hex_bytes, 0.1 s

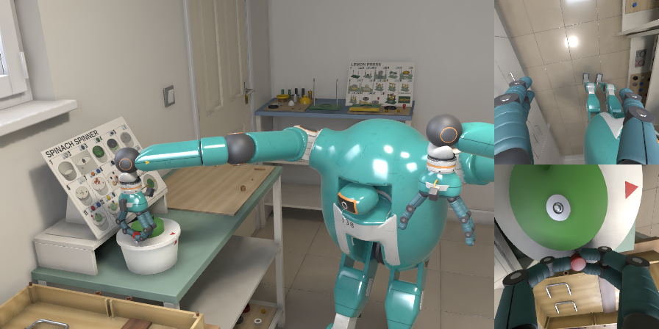R -350 659 1294, -2 100 0, 87 2 -49, 11, tips 0 -15 126, 12 13 130, -12 15 130. L 400 541 1031, 0 100 0, -84 0 54, 126, tips 0 75 145, 12 -74 147, -12 -74 147. Base. Camera 775, -2 33 94, 100 5 0

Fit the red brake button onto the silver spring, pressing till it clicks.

7FF802819800800800FF88008008008008008008007EF7FC800800800800800800000800800800800800800800800800800800800
